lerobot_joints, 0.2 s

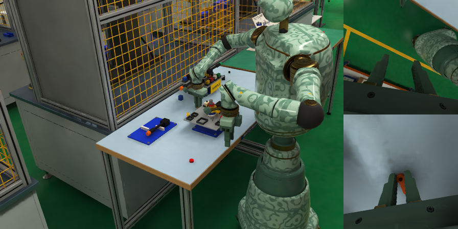R joints 56 66 -80 108 91 -84 29, 383 -346 14, 0 1 -100, 63 -77 -1, 15. L joints 89 74 -84 125 125 -112 58, 369 330 210, 0 0 -100, -48 -88 0, 43. Torso joints 390. Base. Camera 661 1474 990, -6 -87 -49, -99 10 -7
{"right_j1.pos": 56.1, "right_j2.pos": 66.0, "right_j3.pos": -80.0, "right_j4.pos": 107.5, "right_j5.pos": 91.4, "right_j6.pos": -83.5, "right_j7.pos": 28.6, "right_grip.pos": 13, "left_j1.pos": 89.0, "left_j2.pos": 74.1, "left_j3.pos": -83.8, "left_j4.pos": 124.8, "left_j5.pos": 125.3, "left_j6.pos": -111.5, "left_j7.pos": 58.5, "left_grip.pos": 39, "t1.pos": 390.0, "forward.pos": 0.0, "left.pos": 0.0, "turn_left.pos": 0.0}

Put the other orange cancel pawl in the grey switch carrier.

{"right_j1.pos": 58.8, "right_j2.pos": 66.2, "right_j3.pos": -79.4, "right_j4.pos": 110.3, "right_j5.pos": 94.1, "right_j6.pos": -87.8, "right_j7.pos": 30.6, "right_grip.pos": 0, "left_j1.pos": 88.9, "left_j2.pos": 74.1, "left_j3.pos": -83.8, "left_j4.pos": 124.7, "left_j5.pos": 125.3, "left_j6.pos": -111.5, "left_j7.pos": 58.4, "left_grip.pos": 39, "t1.pos": 390.0, "forward.pos": 0.0, "left.pos": -0.1, "turn_left.pos": 0.0}
